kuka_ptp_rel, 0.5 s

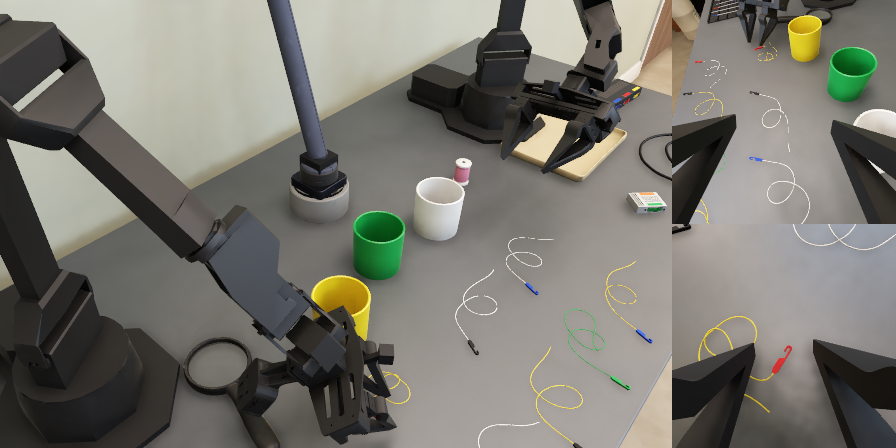R joints 33 -2 142 43 11 125, 339 -259 827, 37 39 -84, 73 -69 0, 40. L joints 40 -2 117 61 46 76, 297 102 975, -4 -79 -62, -96 20 -19, 66. Camera 562 -603 1422, -51 59 -63, 75 66 1

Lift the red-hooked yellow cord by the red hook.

R: PTP_REL {A1 0.29, A2 2.69, A3 0.56, A4 13.97, A5 -2.21, A6 -14.17}
